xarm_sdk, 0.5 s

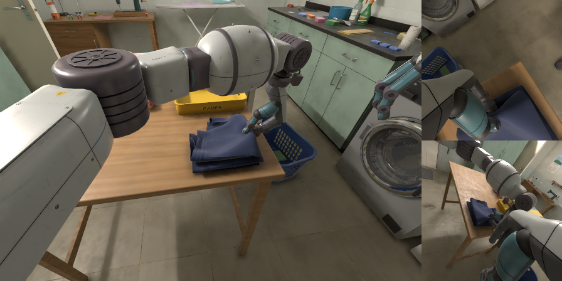R 494 -453 253, 0 0 -100, 71 71 0, 60, tips 21 18 153, 30 98 155, 6 99 155. L 716 -231 66, -2 71 -71, -2 71 71, 1, tips 23 -38 153, 30 -60 154, 4 -59 153. Base. Head -10 42. Camera 257 -14 467, 73 -13 -67, -17 -99 0
right.set_servo_cartesian([494.2, -452.9, 253.2, -180.0, 0.1, 135.0])
right.set_gripper_position(430)
right.move_thumb(21.5, 18.0, 153.2)
right.move_index(29.7, 98.4, 154.5)
right.move_middle(5.6, 98.8, 154.7)
left.set_servo_cartesian([716.4, -231.4, 65.7, 134.9, 0.1, -178.1])
left.set_gripper_position(10)
left.move_thumb(23.1, -37.7, 153.2)
left.move_index(30.2, -60.5, 154.3)
left.move_middle(3.8, -58.5, 153.4)
base.move(0.0, 0.0, 0.0)
head.move(-9.9, 41.9)

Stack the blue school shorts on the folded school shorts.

right.set_servo_cartesian([494.1, -453.4, 253.1, -180.0, 0.1, 135.0])
right.set_gripper_position(431)
right.move_thumb(21.8, 18.2, 153.2)
right.move_index(29.5, 98.2, 154.5)
right.move_middle(5.6, 98.7, 154.8)
left.set_servo_cartesian([714.7, -234.0, 67.3, 134.8, 0.1, -178.1])
left.set_gripper_position(113)
left.move_thumb(21.6, -35.2, 152.6)
left.move_index(29.7, -79.9, 155.5)
left.move_middle(4.8, -81.3, 155.0)
base.move(0.0, 0.1, 0.0)
head.move(-10.0, 41.9)
